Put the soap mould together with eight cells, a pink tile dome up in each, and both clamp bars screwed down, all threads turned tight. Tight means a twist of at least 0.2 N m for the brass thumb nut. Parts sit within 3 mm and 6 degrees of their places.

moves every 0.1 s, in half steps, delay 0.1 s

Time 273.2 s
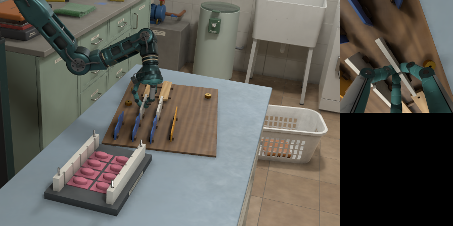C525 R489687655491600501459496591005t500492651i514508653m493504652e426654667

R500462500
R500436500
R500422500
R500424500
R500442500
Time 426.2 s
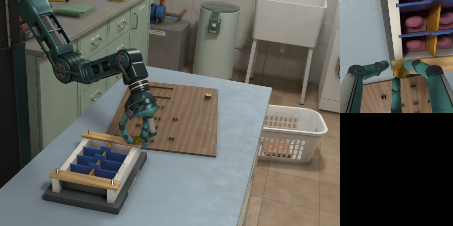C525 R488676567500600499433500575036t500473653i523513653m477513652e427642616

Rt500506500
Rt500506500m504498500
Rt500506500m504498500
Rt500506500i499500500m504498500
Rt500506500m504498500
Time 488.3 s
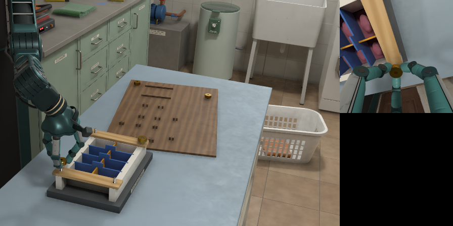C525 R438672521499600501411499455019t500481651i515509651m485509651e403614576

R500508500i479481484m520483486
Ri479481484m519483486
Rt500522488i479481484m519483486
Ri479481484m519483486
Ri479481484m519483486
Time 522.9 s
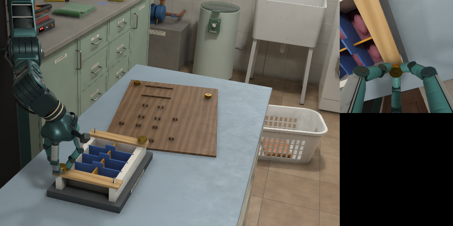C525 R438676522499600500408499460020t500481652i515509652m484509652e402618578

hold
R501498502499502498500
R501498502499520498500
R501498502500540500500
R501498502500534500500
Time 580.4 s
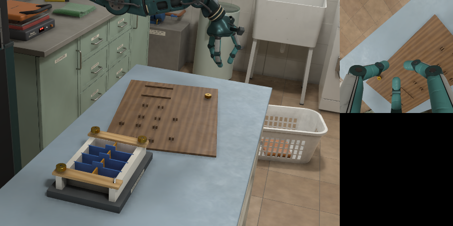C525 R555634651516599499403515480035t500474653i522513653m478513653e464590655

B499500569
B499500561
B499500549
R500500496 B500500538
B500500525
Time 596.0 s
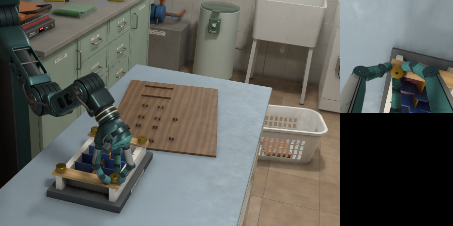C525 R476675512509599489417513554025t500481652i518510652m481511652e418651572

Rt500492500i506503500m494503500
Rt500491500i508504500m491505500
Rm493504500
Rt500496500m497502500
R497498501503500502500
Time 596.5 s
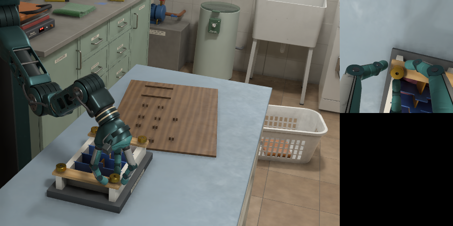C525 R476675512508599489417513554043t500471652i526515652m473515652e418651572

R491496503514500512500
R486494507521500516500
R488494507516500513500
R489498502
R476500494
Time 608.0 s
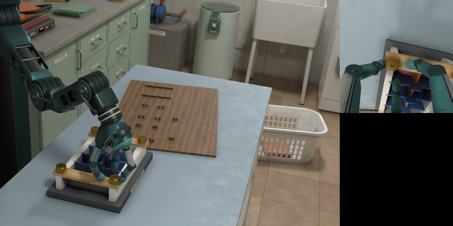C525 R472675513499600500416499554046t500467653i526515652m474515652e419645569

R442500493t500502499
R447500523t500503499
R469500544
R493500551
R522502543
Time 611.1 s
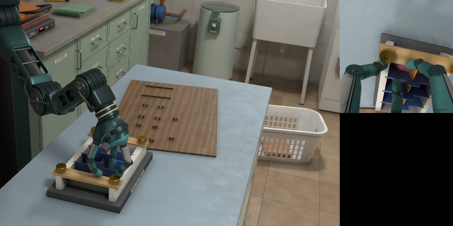C525 R473675519499600501416499554043t500472652i526515652m474515652e420648571

R478500450t500497501
R453500459
R442502490
R445500522t500504499
R469498544
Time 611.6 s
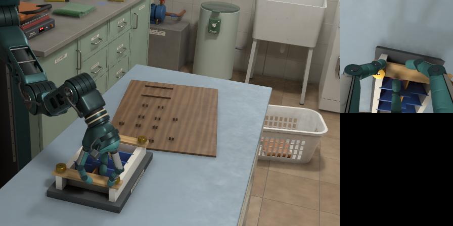C525 R463676513500600500416500554045t500469653i526515652m474515652e414651569

R495500552t500501500
R521502545
R540502526
R549500501
R546498480
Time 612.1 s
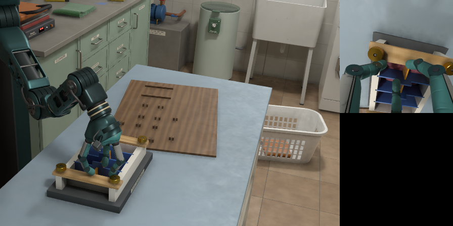C525 R469676522500600500416500554044t500471652i526515652m474515652e417653573

R529498459
R507500449
R477500447t500495501
R458500451
R466500456t500495501
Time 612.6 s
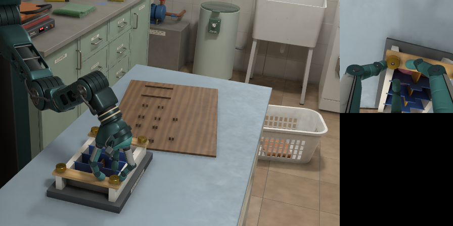C525 R471675513500600500415500553048t500464654i526515652m474515652e418645568

R495502478
R514498497t500502499
R514498507t500503499
hold
R500500500
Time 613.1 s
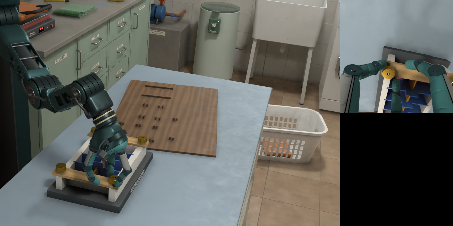C525 R472675511500600500416500554045t500469652i526515652m474515652e418643567

R497500498500494500500t500502500i498499500m501499500
R502500501498470499500t500504500i497498500m503498500
R508500503496444499500t500501500i499500500m501500500
R511500502494428498500t500506498i492495497m508495497
R509500504497424498500t500513495i483490492m516490493
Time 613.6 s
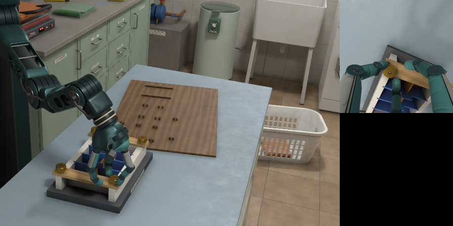C525 R472675511500600498405501530040t500471652i524514652m476514652e418642566

R508500503497424498500t500519492i477487487m523487488
R508500503496426499500t500515494i484491492m516491492
R508498505496430499500t500510497i496498499m508495497
R509498508497436498500t500503500i505503504m501499501
R508500510498450499500t500502500i508505505m499500501
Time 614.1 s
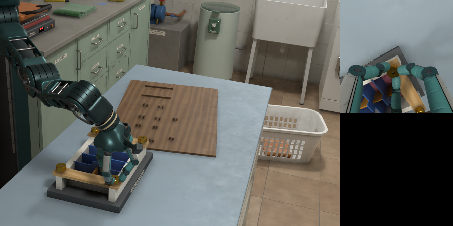C525 R475675511504600494408501462021t500477651i512507647m483510650e418627561

R505502508500474500500t500500501m499500501
R505502503t500498501m498501501
R503502499t500495502i506503502m494503503
Rt500496501i506503502m494503502
Rt500504500i498499501m498501501
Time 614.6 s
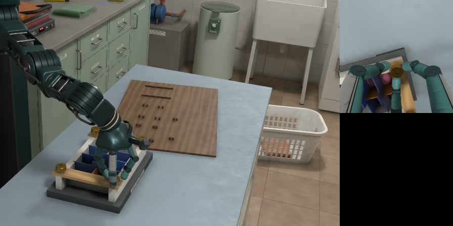C525 R476676512504600495413501451032t500475652i520512652m479512652e419621560

Rt500505500i496498500
Rt500505500m501500500
Rt500504500i495497500
Rt500505500
Rt500501500i499499500m502499500
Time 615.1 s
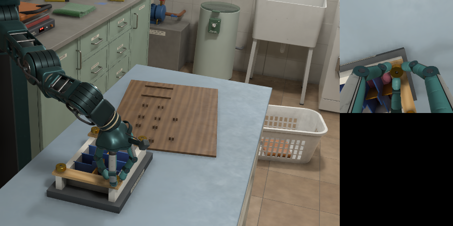C525 R475676512504600495413501451026t500481653i517510653m478513653e419621560

Rt500507496i490494494m512493495
Rt500513493i483490489m518489491
R500500500500510500500
R500498500500532500500t500515492i481489488m517490490
R502498501498548499500t500517491i479488486m519489488
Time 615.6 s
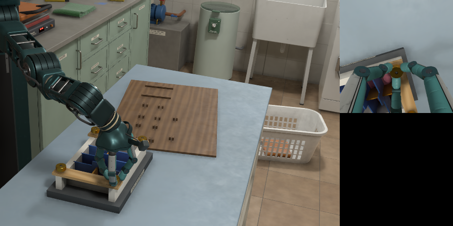C525 R475676512504600495408501460021t500483651i516509651m482510651e418627561

R500498500498558499500t500519490i476486484m523487486
R500498500500564500500t500521488i472483480m525486484
R498498499500568500500t500523486i469482476m527484481
R498498499500568500500
R497498501500568500500m527485482
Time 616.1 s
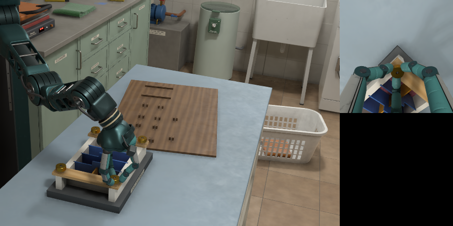C525 R476676512500600493401501514019t500484651i516509651m484509650e419641566

R497498501500568500500t500522487i469481476
R499498502500568500500
R499498504500564500500i471483477m529484480
R501498506499542502500i472483478
hold
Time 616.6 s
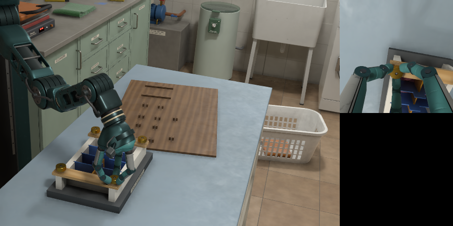C525 R475676511498600494420502560018t500485650i514508651m482510651e421644570

hold
R503498507500502500500
Rt500517491i478487485m523487486
Rt500506497i492495496m509495496
Rt500499500i501500500m500500501
Rt500499500m499500500
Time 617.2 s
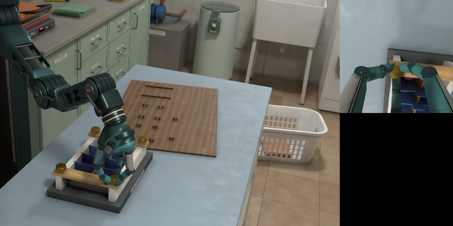C525 R475676511497600493422502562021t500484651i515509652m481511651e422644571

Rt500498500i501500500m499501500
Rt500498499i500500499m498501499
Rt500497500i501501499m497502500
Rm498501500
Rm501500500
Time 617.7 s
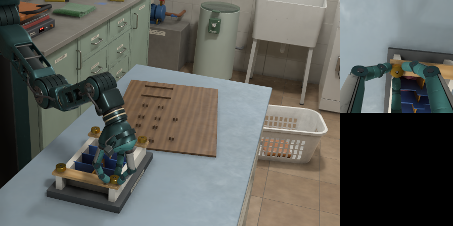C525 R476675512497600493422502563029t500480651i519511652m478513651e422644571

Ri500500499
hold
Ri499499499
hold
Ri498499499
hold
R500500500500496500500
R498500499500470500500i498499499
R498500499503442499500
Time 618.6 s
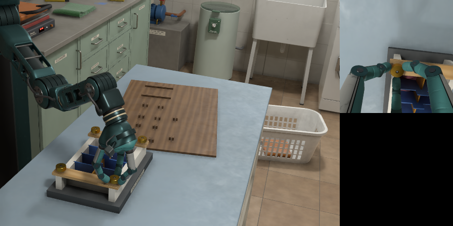C525 R476676512497600493418501557028t500479651i519511651m480512651e422644571

R497500498503426499500i497499499
R498498499503424499500i498499500
R498500499503426499500i500500501
R498498499504426498500
R498500499503436499500
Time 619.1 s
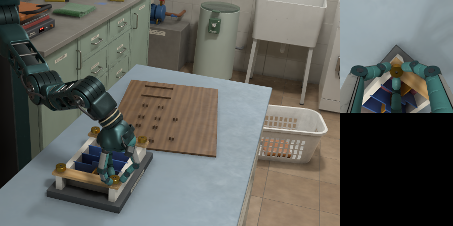C525 R475676512501600495400501494027t500479651i518511651m480512651e418636564

R499500497503446499500
R499500497503454499500t500498500i502501500
R498498499503468499500t500497501i503502501m499501501
hold
Rt500497501
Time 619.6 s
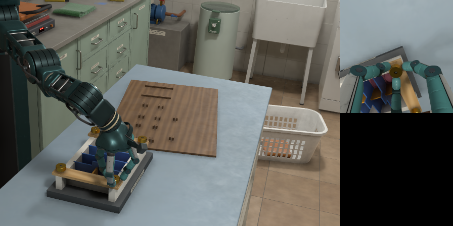C525 R475675511502600498408501461031t500477652i521512652m479512652e419618559

Ri502501500m499501500
Rt500500501i499500501m500500501
Rt500504500i497498500m503498500
hold
Rt500505500i495497500m504498500
Rt500505500m504498500
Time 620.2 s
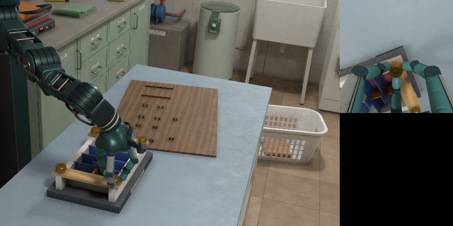C525 R475676511503600498408501461027t500478652i519511652m481511652e419619559

Rt500499500i496498500
Rt500503499i497498499m503498499
Rt500513494i485491492m515491492
Rt500523489i476486484m525486484
Rt500524487i474485481m527484481
Rt500518491i480488487m521487487
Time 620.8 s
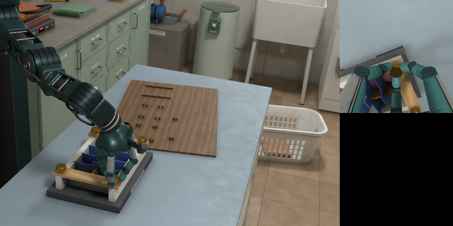C525 R475676512502600498408501461020t500482652i515508652m484510652e419619559

R498498499500514500500t500516492i482489489m519488488
R498498499500532500500t500518491i480488487m522487487
R499498502498546499500t500519490i479488486m523486485
R499498502498554499500t500518491i480488487m522487486
R499498502500558500500t500518490i479488486m523486485
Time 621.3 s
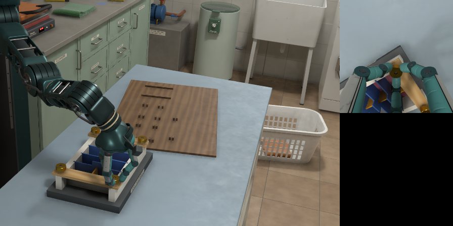C525 R475676511502600497401502489019t500483652i514508651m483510652e418634563

R499498502502562501500
R501498503500562500500m524486485
R503500499497562501500t500522488i477487485m524486484
R504500498499562502500t500524487i477486484m524485483
R499500497499564502500i474485482m525485483
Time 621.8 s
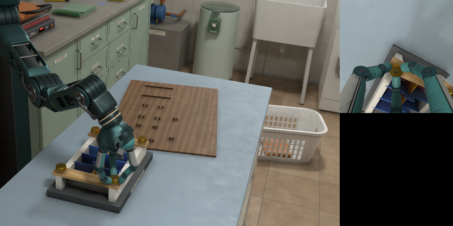C525 R476676512500600497409501540019t500483651i516509652m485509651e420642568

R497500498500556500500t500521489
R497500501500534500500t500520489m526484482
R501500503500514500500
hold
Rt500519490i476486484
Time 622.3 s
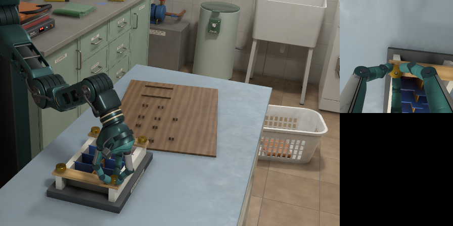C525 R475676511499600497422501562019t500483651i514508651m482510652e421643570

Rt500513494i484491491m519489490
Rt500503499i496498498m505497498
Rt500499500i501500500m499500500
Rt500499500i501501500
Rt500498500i501501500m499501500
Rt500498499i501501499m498501499
Rt500495500i504503500m496503500
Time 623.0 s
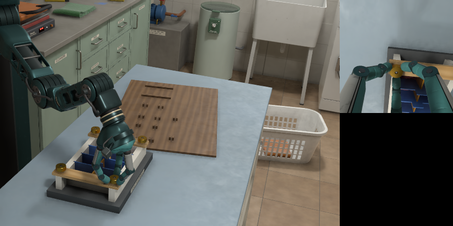C525 R475676511499600497422501563025t500480652i517510652m480511652e421643570

Rt500494500i506503500
Rt500495501m498501501
hold
hold
hold
R498478499t500495500i504502500m496502500
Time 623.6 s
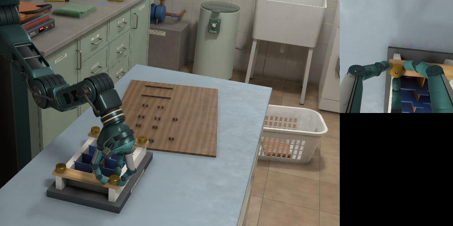C525 R475676512499600497422501563036t500474652i523513652m477513653e421643570

R498452499t500490500i508505500m491505500
R497422498t500485500i513507500m487507500
R493404496t500487500i512507500m488507500
R484390487
R473388480
